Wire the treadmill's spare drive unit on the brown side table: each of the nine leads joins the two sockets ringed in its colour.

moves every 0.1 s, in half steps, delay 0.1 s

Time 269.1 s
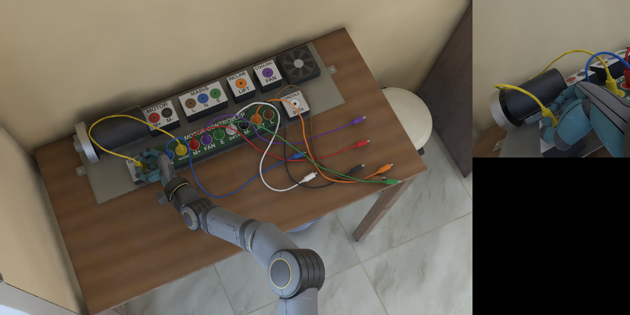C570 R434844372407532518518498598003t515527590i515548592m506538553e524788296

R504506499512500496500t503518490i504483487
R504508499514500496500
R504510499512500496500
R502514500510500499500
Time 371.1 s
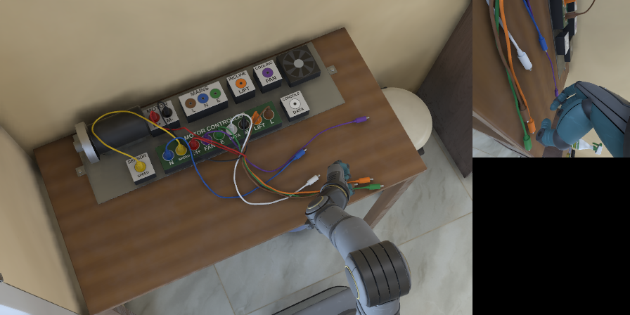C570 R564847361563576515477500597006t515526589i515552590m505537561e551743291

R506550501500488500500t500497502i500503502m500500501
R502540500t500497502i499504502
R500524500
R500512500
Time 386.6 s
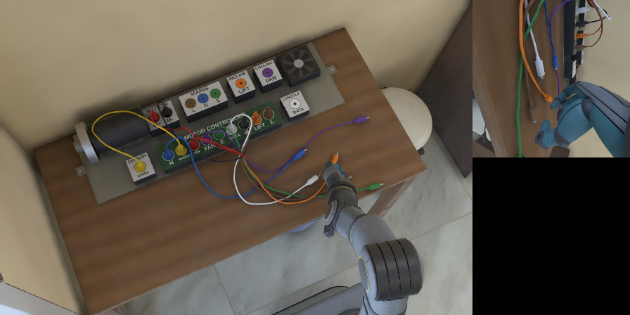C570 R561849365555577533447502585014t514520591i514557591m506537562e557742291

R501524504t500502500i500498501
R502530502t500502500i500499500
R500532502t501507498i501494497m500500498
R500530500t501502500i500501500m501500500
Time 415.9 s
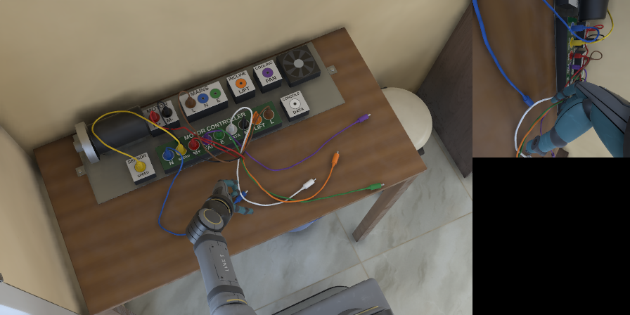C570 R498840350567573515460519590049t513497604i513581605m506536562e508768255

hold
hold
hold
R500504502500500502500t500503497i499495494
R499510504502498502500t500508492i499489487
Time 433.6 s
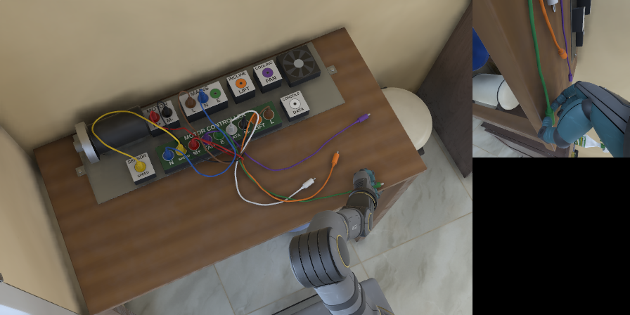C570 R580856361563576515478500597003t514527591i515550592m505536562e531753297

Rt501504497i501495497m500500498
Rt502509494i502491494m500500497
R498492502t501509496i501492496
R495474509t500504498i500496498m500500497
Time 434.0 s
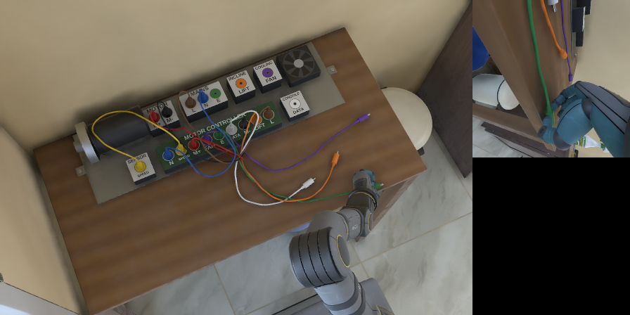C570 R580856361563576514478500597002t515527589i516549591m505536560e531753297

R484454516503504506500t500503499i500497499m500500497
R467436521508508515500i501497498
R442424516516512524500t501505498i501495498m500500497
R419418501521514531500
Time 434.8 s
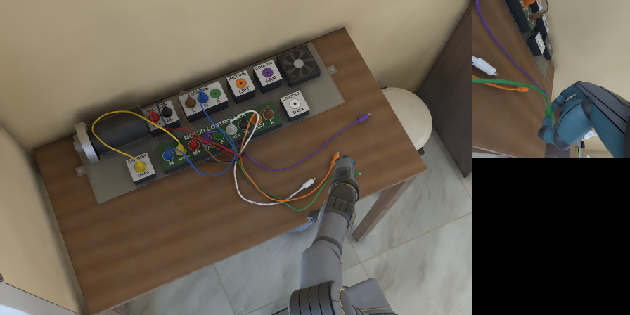C570 R558834362543588521493480598003t515527590i515549591m505537554e527747268

R370434494526512541500t501510496i502490495m500501499
R372442496526510541500t500506498i501493497
R376450498524508541500t501508497i502492496
R379454501524504543500t501509496i502491495
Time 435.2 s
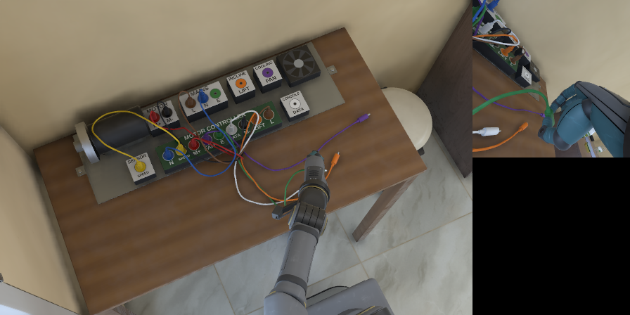C570 R536824361523592533506465594003t514527590i515548592m505538553e514761249

R381456505522502543500t501511495i502490494
R382456509521500546500t502511494i502489493e480556462
R386462524519498546500t502512494e486528490
R393468544517496546500e502480528
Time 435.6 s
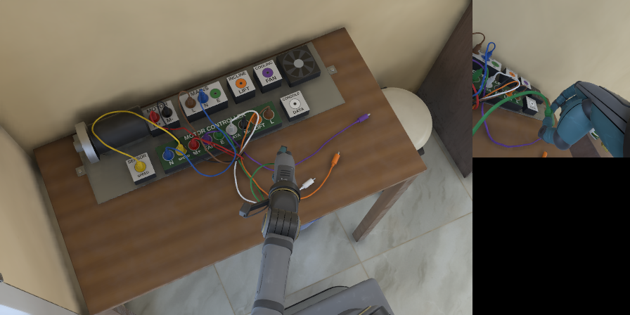C570 R516817363500590544517457589003t515527590i515548592m505538553e510771242

R412480561512494541500e539408573
R439490565507494535500e583360611
R459496565504492530500e610356634
R467494563504492528500e606390630
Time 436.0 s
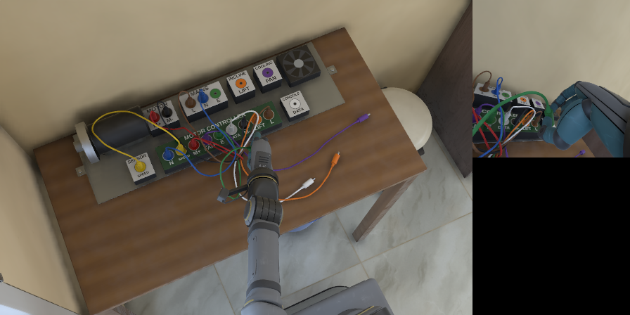C570 R502815374479585548524457587003t515527590i515548592m505538553e519754257

R464492574502490528500
R460492589499486535500e558470625
R458496605495484539500e545494631
R458500613492482540500e541510633
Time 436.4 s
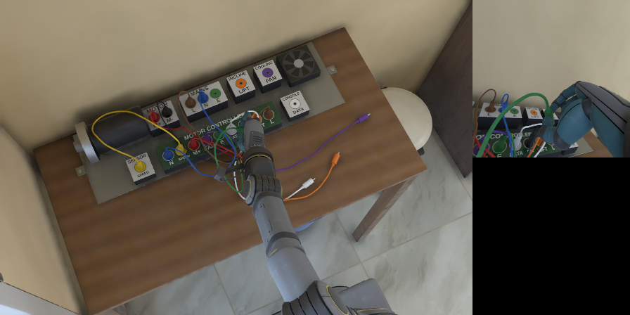C570 R495814386462581546525462589003t515527590i515548592m505538553e529747278

R458504617486480540500e548522639
R457512619481480539500e561536647
R458520619477480538500e579556654
R464542612475482538500e591580657
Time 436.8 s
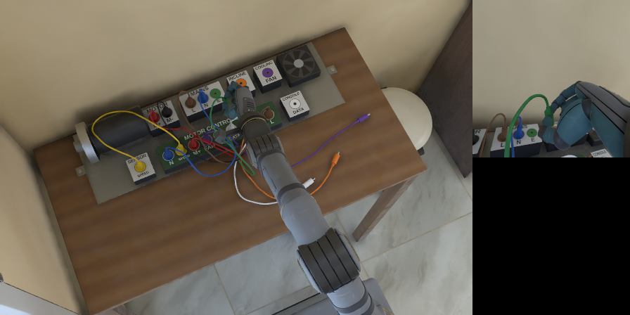C570 R486816405441574533522475594003t515527590i515548592m505538553e537752301

R472562599475484538500e598606648
R484580575475488536500
R495586549478490529500
R502582526485494520500
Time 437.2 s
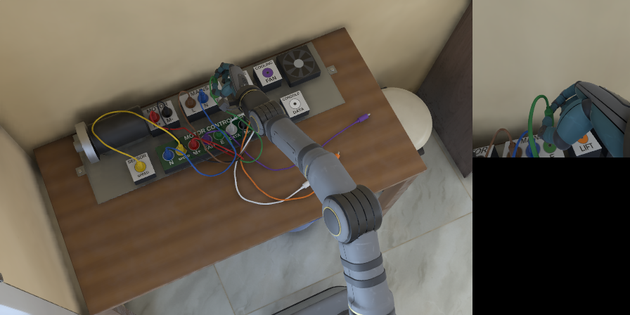C570 R481826418426564518517492598003t515527590i515548592m505538553e551769322

R504572512
R503548504t501510495i502490494
Rt500506497i501493496
Rt500505498i501495497
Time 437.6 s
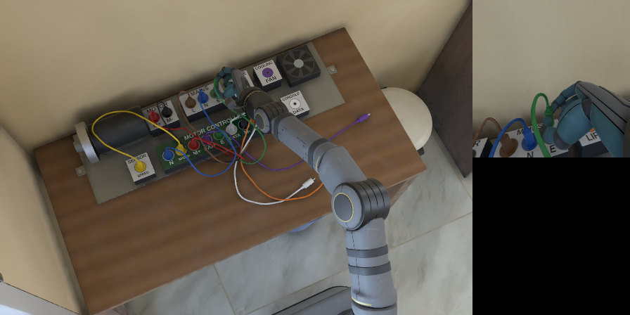C570 R482835420423561515516496599003t515527590i515548592m505538553e555777327

hold
hold
hold
hold
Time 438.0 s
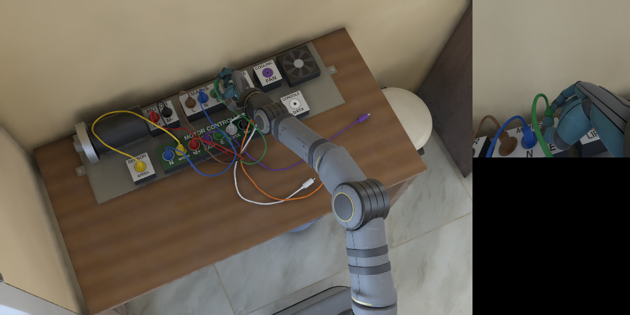C570 R481836420423562515516496599003t514527590i516548592m505538553e555777327

hold
R500500498
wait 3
R496508501495500497500
R494518503493500493500
R494522503493500493500
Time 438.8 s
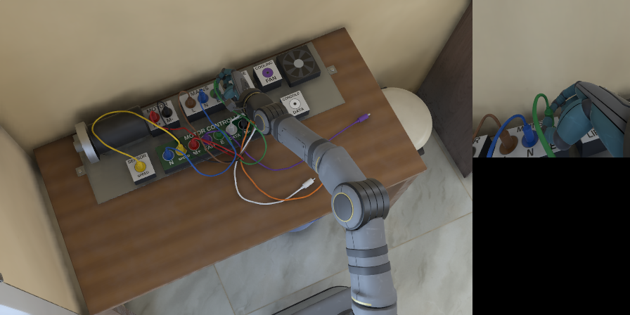C570 R481836419423562514516497599003t514527590i516548592m505538553e553777327

R496518503
R500516500
R500516500
R502514500
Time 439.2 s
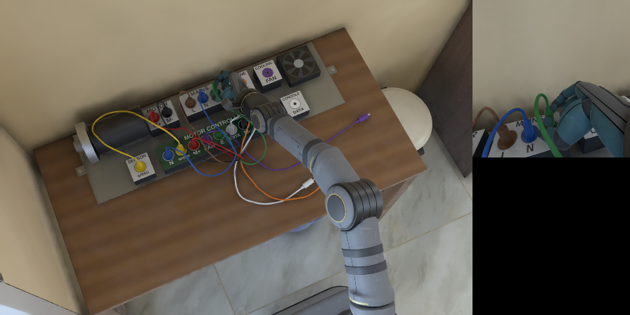C570 R480840420425565513516499599003t515527590i516548592m505538553e552779328

Rt501506498i501494497
Rt500507497i501493496
R500506500t500508496i501492495
Rt500510496i502491495
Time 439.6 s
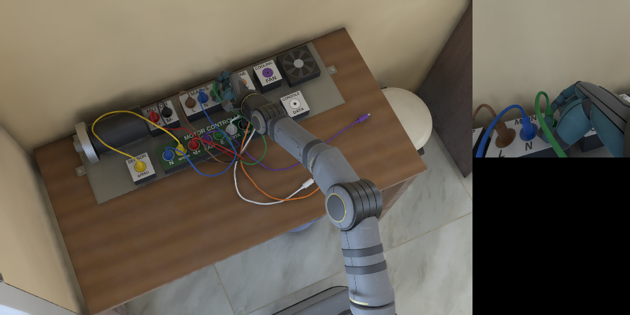C570 R481840420425564513516499599003t515527590i515548591m505538553e552780328

Rt500511495i502490494
Rt500512494i502489493
hold
R500504500502500500500t501517491i503484489
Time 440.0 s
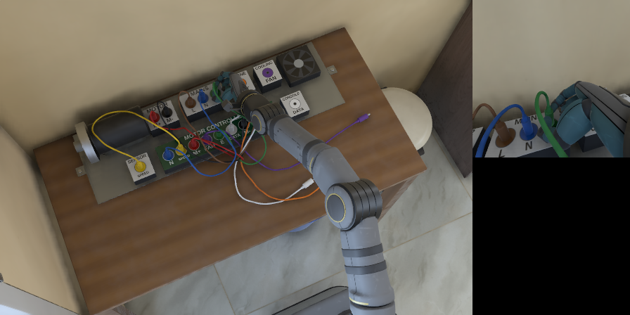C570 R480841420425565513516499599003t516527590i518548591m505538553e552780328

R500502500504500499500t502520489i501482487
R500504500508500499500t502521488i501481486
R500508498510500499500
R502512498512500496500i504481486
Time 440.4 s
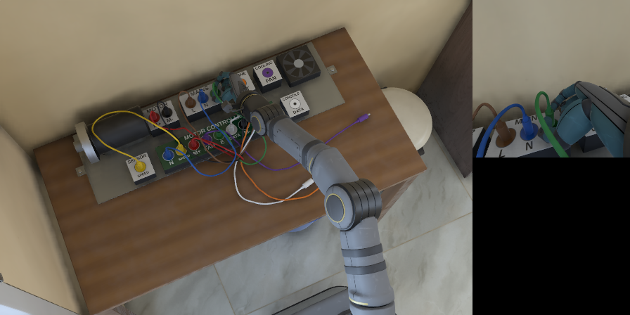C570 R480841420425564515516495599003t515527590i516548591m505538553e551779328

R502514498512500496500
R502518500512500496500
R500518498510500499500
R500522498510500499500
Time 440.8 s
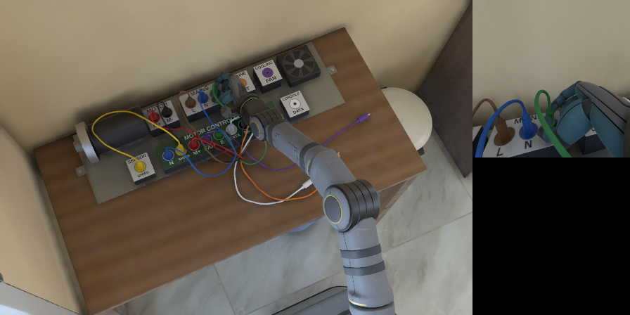C570 R480841420426564520516489598002t517528590i515548591m505538553e550779327

R500522498510498497500
R502522498510500497500
R502520500
R502520502
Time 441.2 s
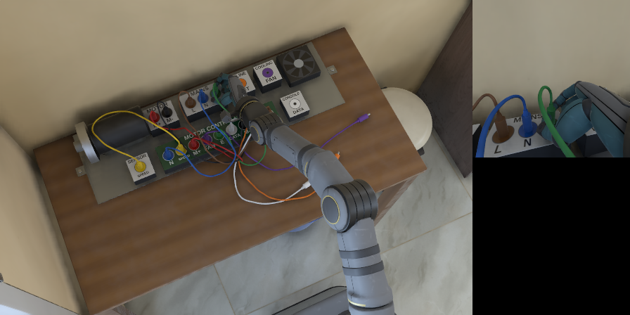C570 R480842420427564524516482597001t518530589i515548591m505538553e549779327

hold
R502514502
hold
hold
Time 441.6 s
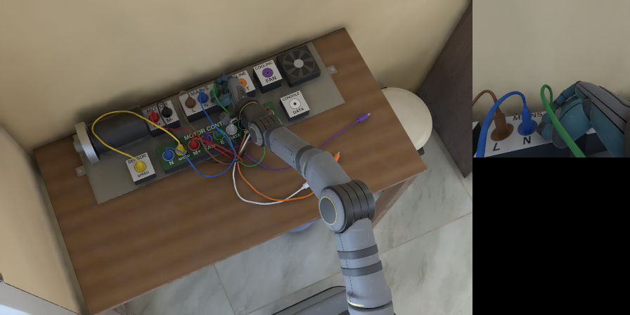C570 R480843420427564524516482597001t518530589i515548591m505538553e548779327

R502504500494498503500t498510495i502489493
R502498500490498503500t499500500i500499500
R502494500486500504500t500499500i500501500
R506490499486500504500t500499500i498501500
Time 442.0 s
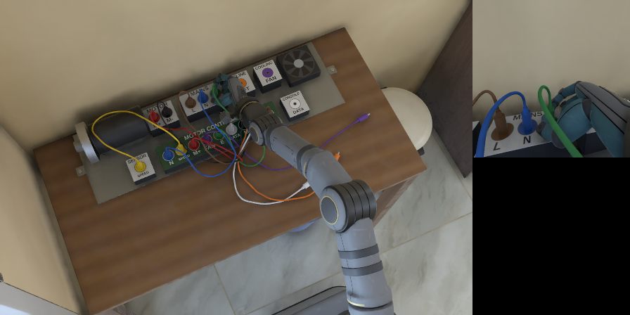C570 R480843420427564521515486598003t518528590i517549592m505538553e550779327

R516482498t500499499i499502499
R534470495t500498499i499502499
R558460494504498497500t499494501i499506499m500499503
R574454491509498491500t497496501i499505500m500500505
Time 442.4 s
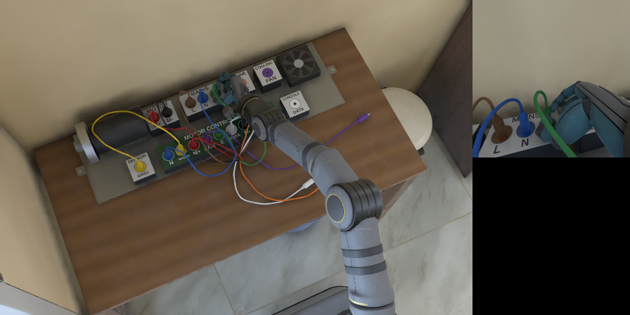C570 R483839419426564518516491598006t518526589i515551591m505538553e555776327

R574448491518496481500t497498501m500500505
R563442491524494472500m500500505
R553434492530492467500m500499504
R547432489531492463500t499500500m500499504
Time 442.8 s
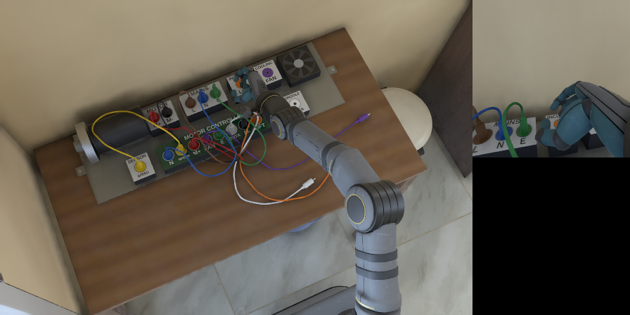C570 R495831418433570523512479597011t515523590i514556591m505537559e560766322

R550442481529492462500
R552458468527492460500
R559476457523490460500
R562486453520488459500
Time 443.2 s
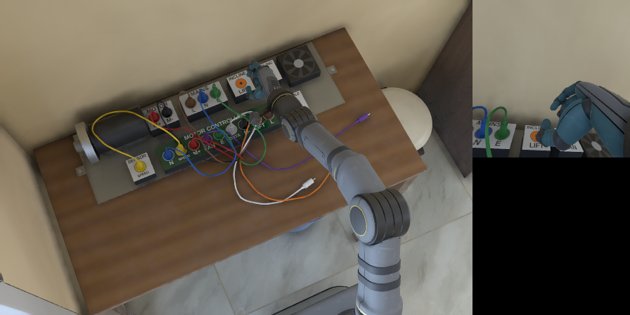C570 R504822415448579533500461592010t515523590i514556591m505536562e559756313

R566494450518486459500
R566496450516484457500
R565500448514484458500
R563498448512482456500
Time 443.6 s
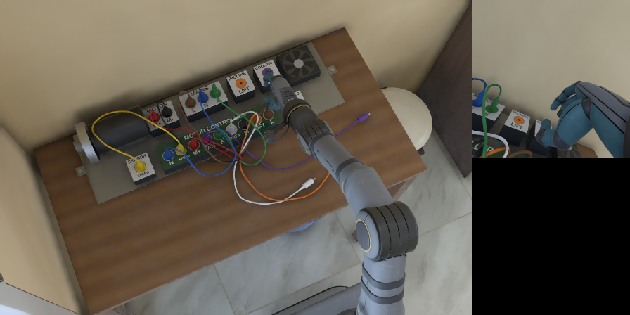C570 R517821406467586539480453586010t515523590i514556591m505536562e560749305

R563500448508480456500
R566500450506478459500
R566500450504476459500
R564500450502474459500e516478455
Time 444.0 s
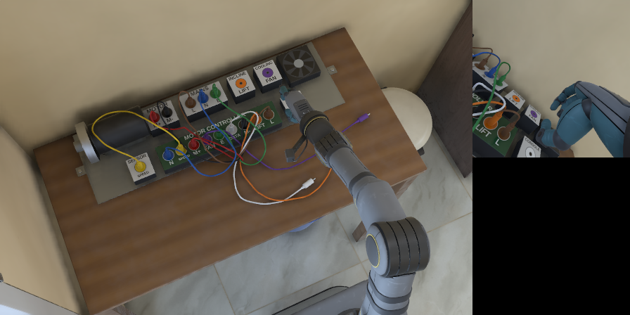C570 R528821397483590541459456580010t515523590i514556591m505536562e564745297

R564502450502472459500
R563504448501470462500
R563512448501470462500
R562520451499468464500
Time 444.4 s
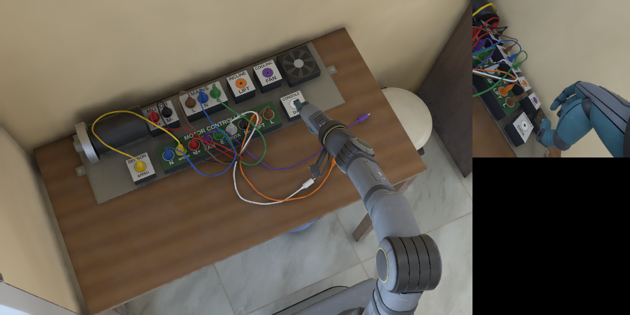C570 R538822390496591541440465572010t515523590i514556591m505536562e566741290

R558532455499468464500
R553544458499466464500
R546554465501466465500
R538560470499466466500
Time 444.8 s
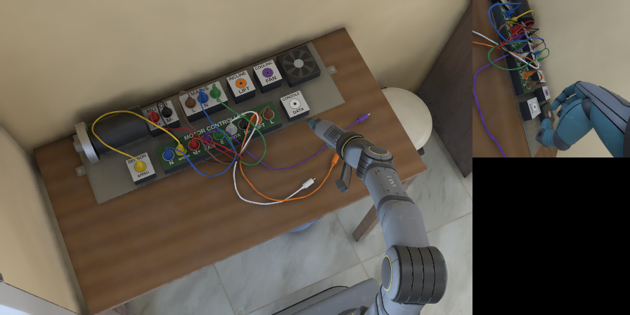C570 R548827382507591541422479559010t515523590i514556591m505536562e567741288

R529562478499464468500
R523562480499466468500
R520564483501472476500
R518560485502480484500
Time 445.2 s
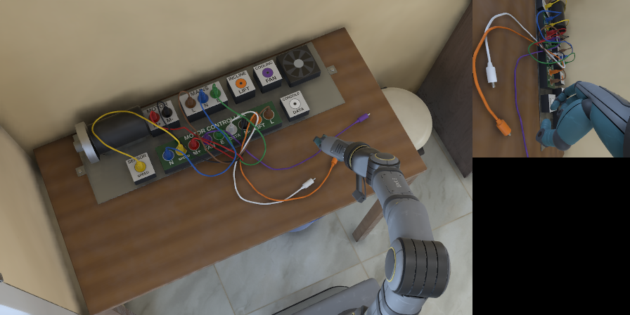C570 R553837378516588544409495542010t515523590i514556591m505536562e569743292

R513544490501490492500
R507524495
hold
hold
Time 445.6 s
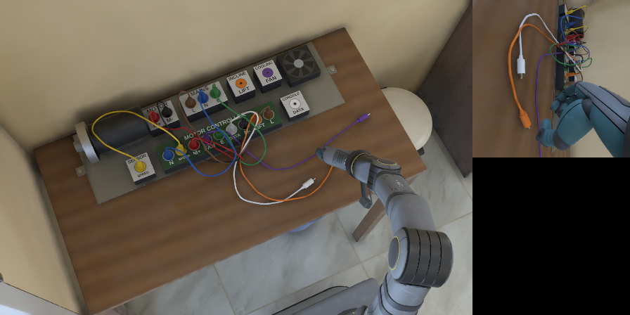C570 R555844377517587546407500536010t515523590i514556591m505536562e571744295

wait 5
R500500502
hold
hold
R503518508500504500500
R506538513500508500500
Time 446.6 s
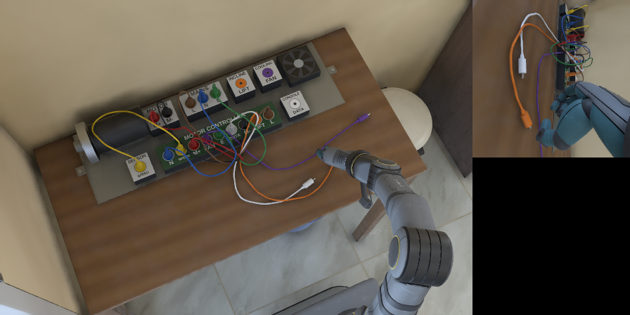C570 R555844377517587546407500537010t515523590i514556591m505536562e571745296

R508554515500512500500
R508558511500514500500
R505550505
R502542502500506498500
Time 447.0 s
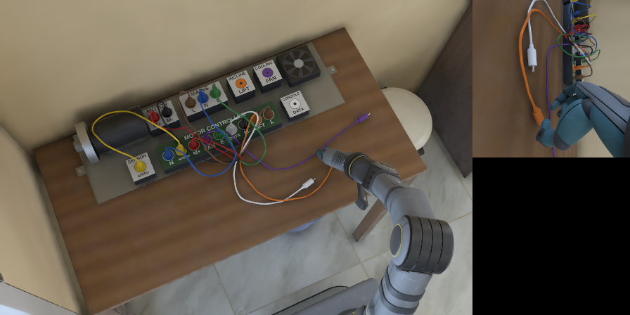C570 R557854379521587544410499543010t515523590i514556591m505536562e573749303

hold
R500512500
hold
hold
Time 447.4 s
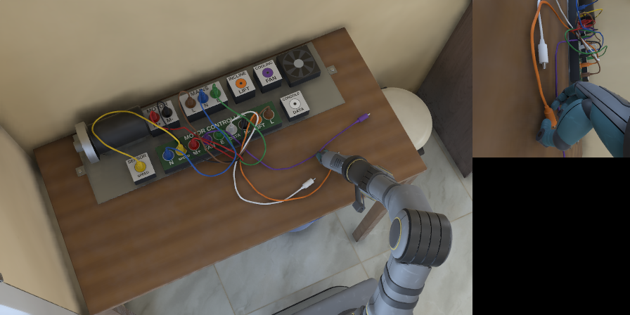C570 R557857379522587544410500544010t514523590i514556591m505536562e573750305

hold
R500500502t500505500i500496500
R500498502
Ri500496500
Ri500496500
Ri500496500
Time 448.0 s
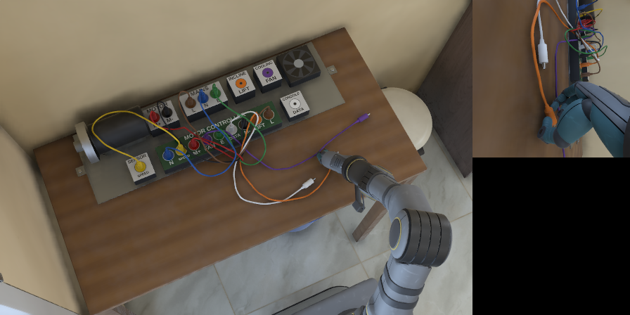C570 R557856379522587544410500544004t514528590i515552591m505536562e573750304

R500498500t500497500i500498500
Rt501501498i501497498m500500499
Rt501507496i501493496m500500497
Rt501511495i502490494
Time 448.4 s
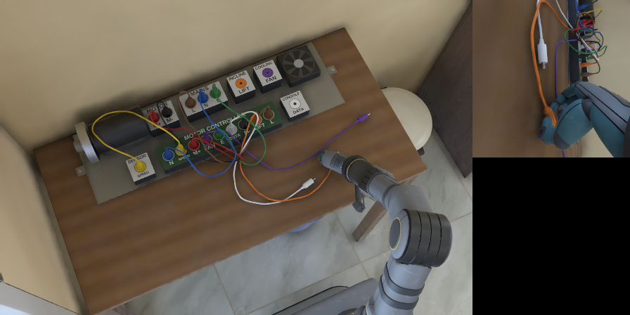C570 R557856379522587544410500544004t515527590i515550591m505536562e573750304

R500498500t501509496i502491495m500500497
R498484500t501509497i502491496m500500497
R496468501498502502500t500505498i501494498
R490448497494506511500t500504499i500496499m500500497
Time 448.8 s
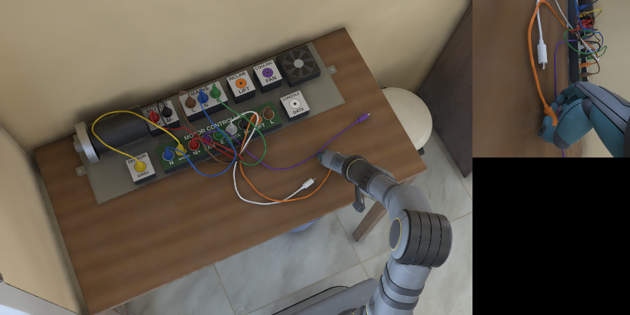C570 R556855379521587544410500544002t515528589i516549591m505537558e573749303

R481438495489512520500i500496498
R471432492482516529500m500500497
R464430491479518533500
R456430492477520536500
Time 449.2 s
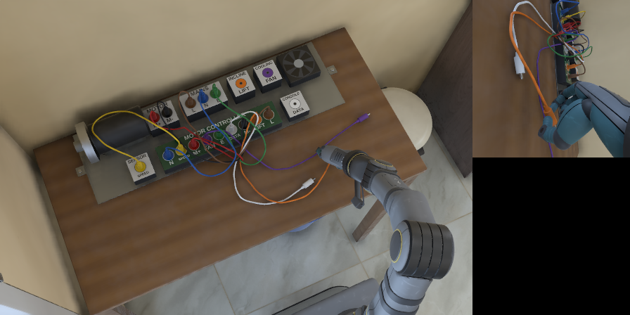C570 R552844378512593535414492551002t515528590i516549591m505537554e571745296

R451430497477522536500m500501499
R444432504477522538500
R441436511477522538500
R438442521477522538500t501505498i501494497m500501499
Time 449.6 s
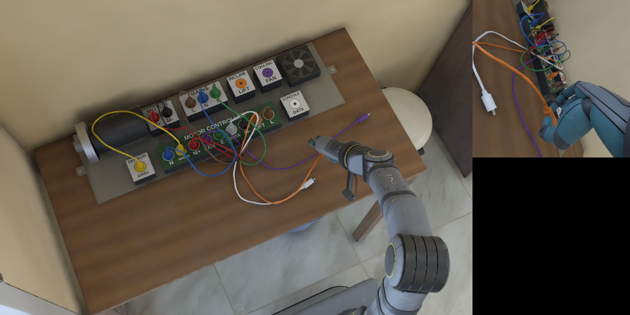C570 R544834377498597524422484561002t515528590i516549591m505537553e567742292

R438448529477522538500t501506498
R435454538477520538500t501506497i501493496
R436460544479520537500t501507497
R436466550479520537500t501508496i502492495
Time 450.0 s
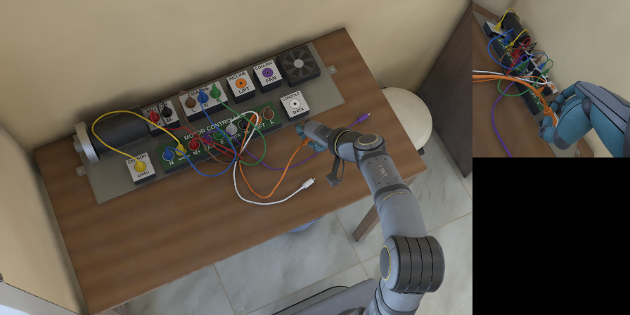C570 R533825381480597512435477572003t515528590i515549591m505538553e566743294

R439470555479522537500t501509496i502491495
R442478563479522537500t501510495i502490494
R445484568477522538500i501489494
R450490572479520537500e503540562
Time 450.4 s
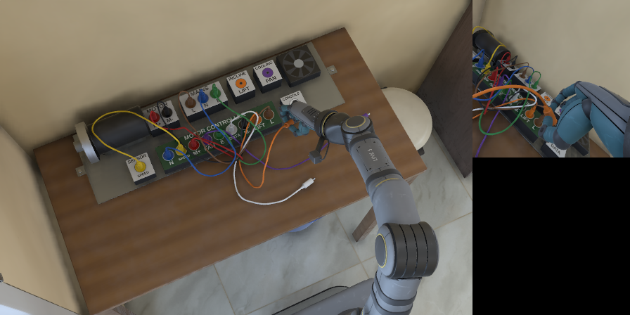C570 R522820390461592504449475582002t515529590i517549591m505538552e565747302

R452494576479522537500t502511495i501488493e503546564
R455498577479522537500
R457500579479522537500
R457502579479522537500
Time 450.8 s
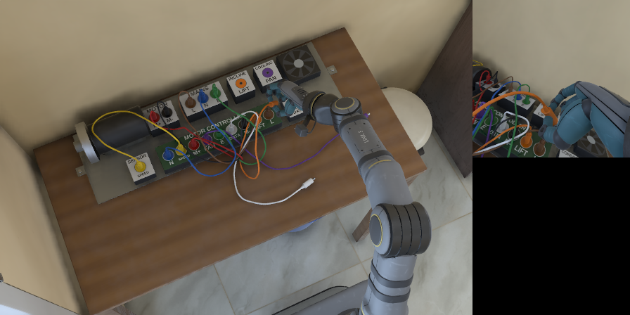C570 R513819402442582498465477591002t515529589i518548591m505538552e565755313

R458504577479522537500
R456510577479522537500
R456516575479522537500
R459528568479522535500
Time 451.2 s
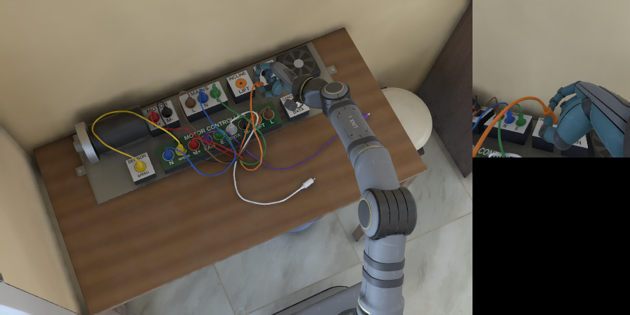C570 R506820415426567497480484597002t514529589i518548591m505538552e562767322

R464540558479522535500
R470554545481520533500
R479564533484518531500
R485564522489512520500
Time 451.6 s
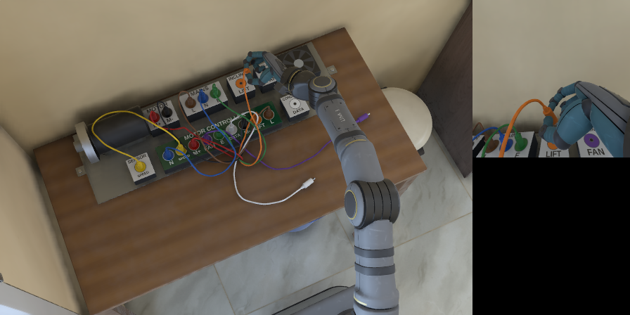C570 R499826424414551498494493600002t514529589i518548591m505538552e559780329

R492558515t503509496i499490494
R495540509t503506498i499494496
Rt502504499i499495497
hold
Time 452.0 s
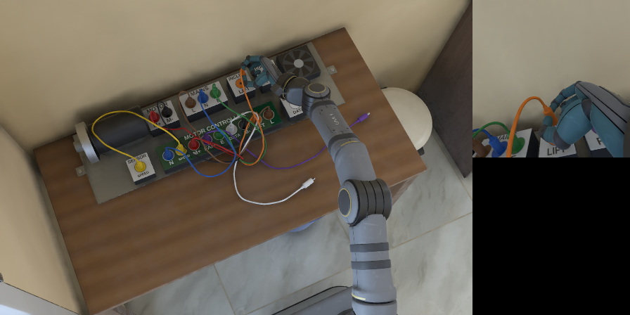C570 R497835427411546500498497600002t516528590i516548591m505538552e558787331

hold
hold
hold
hold
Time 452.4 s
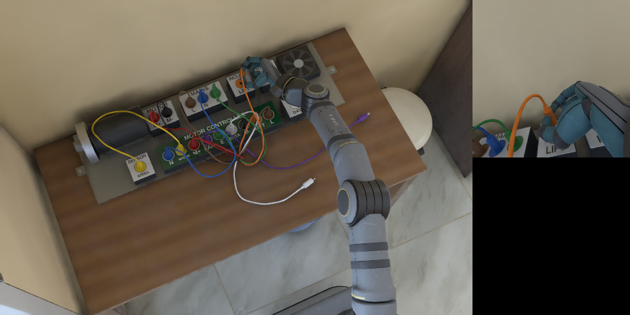C570 R497835427411546500498497600003t516528590i515548591m505538552e558787331

R502498498
hold
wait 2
R496510501501500508500
R492522499500500516500
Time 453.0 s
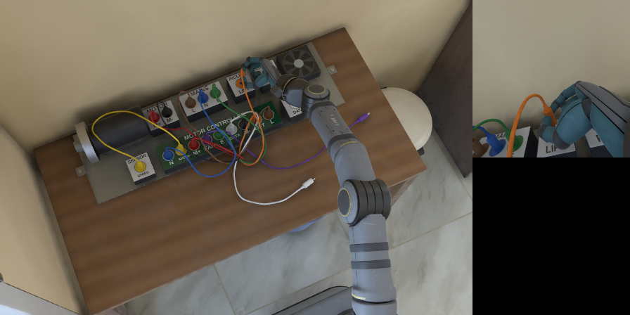C570 R497835427411546500498497600003t516528590i515548591m505538552e558787331

R492526499
R496524501
R498518500501500504500
R500518500
